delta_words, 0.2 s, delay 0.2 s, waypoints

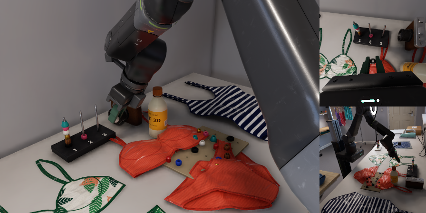R -129 394 735, -44 87 23, 47 1 88, 16. Base. Camera 526, -1 45 90, 100 1 0

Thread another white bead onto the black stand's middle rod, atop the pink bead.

R left 79 up 17 away 38 tipaway 0 close 16 B501500499
